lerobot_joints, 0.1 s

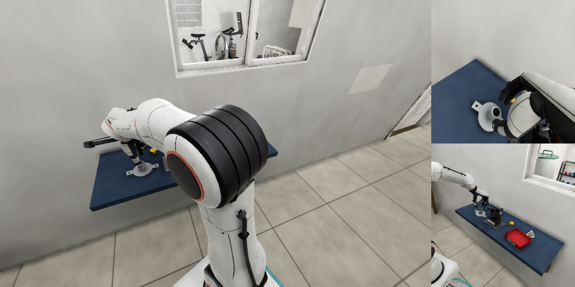R joints -7 4 110 -37 39 32, 646 35 82, 0 -1 -100, 96 -29 1, 50, tips 21 31 177, 34 102 178, 9 102 178, -14 57 94, -30 55 84. Torso joints 336. Base. Camera 7 103 613, 60 -48 -64, -63 -78 0
{"j1.pos": -6.9, "j2.pos": 4.0, "j3.pos": 110.4, "j4.pos": -36.9, "j5.pos": 39.1, "j6.pos": 31.8, "grip.pos": 37, "thumb_x.pos": 20.8, "thumb_y.pos": 30.7, "thumb_z.pos": 176.7, "index_x.pos": 33.9, "index_y.pos": 101.9, "index_z.pos": 178.2, "middle_x.pos": 9.0, "middle_y.pos": 101.9, "middle_z.pos": 178.0, "ring_x.pos": -14.0, "ring_y.pos": 57.2, "ring_z.pos": 93.8, "little_x.pos": -30.3, "little_y.pos": 55.1, "little_z.pos": 84.2, "t1.pos": 336.3, "forward.pos": 0.0, "left.pos": 0.0, "turn_left.pos": 0.0}

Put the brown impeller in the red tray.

{"j1.pos": -6.9, "j2.pos": 4.0, "j3.pos": 110.2, "j4.pos": -36.7, "j5.pos": 39.5, "j6.pos": 31.4, "grip.pos": 36, "thumb_x.pos": 20.9, "thumb_y.pos": 30.6, "thumb_z.pos": 176.7, "index_x.pos": 33.9, "index_y.pos": 101.8, "index_z.pos": 178.2, "middle_x.pos": 8.9, "middle_y.pos": 101.9, "middle_z.pos": 178.0, "ring_x.pos": -14.0, "ring_y.pos": 57.2, "ring_z.pos": 93.9, "little_x.pos": -30.0, "little_y.pos": 55.1, "little_z.pos": 84.4, "t1.pos": 336.3, "forward.pos": -0.1, "left.pos": 0.0, "turn_left.pos": 0.0}
